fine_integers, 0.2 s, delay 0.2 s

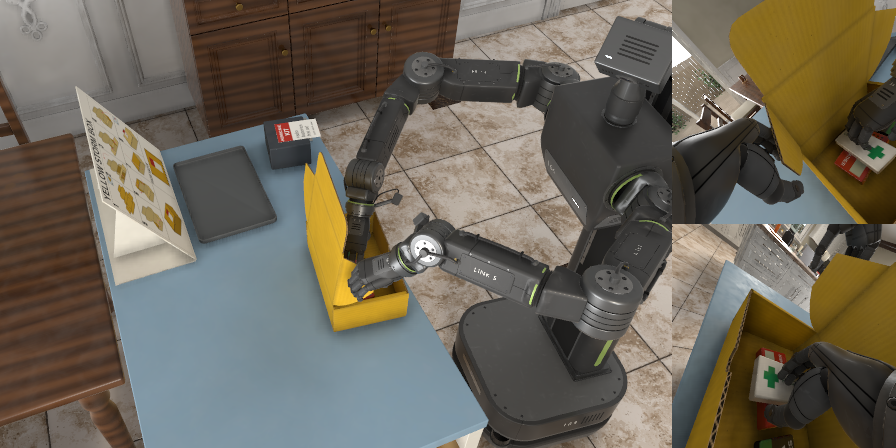R 597 -5 873, 3 5 -100, 47 88 6, 34, tips 12 15 104, 17 61 105, 4 62 105, -11 64 102, -23 66 92. L 614 148 995, -2 -18 -98, -98 19 -1, 37, tips 12 -15 104, 17 -66 105, 3 -63 105, -10 -64 102, -23 -66 92. Base. Camera 867 895 2046, -16 -65 -74, -97 25 -1
59680,-450,87332,7559,30314,836,3413,1244,1482,10412,1750,6116,10510,370,6194,10498,-1082,6397,10199,-2299,6577,9173,61370,14803,99453,19077,-23237,1858,3701,1244,-1504,10448,1656,-6595,10534,346,-6335,10538,-1016,-6381,10196,-2315,-6573,9159,0,0,0

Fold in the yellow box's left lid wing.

59547,-672,86130,7538,30411,464,3883,1255,1457,10415,1750,6616,10610,370,6621,10603,-1084,6381,10196,-2294,6630,9126,62011,8503,98679,20878,-24051,3464,3523,1227,-1482,10473,1852,-6134,10535,347,-6252,10527,-1018,-6367,10194,-2261,-6557,9175,-4,9,-2
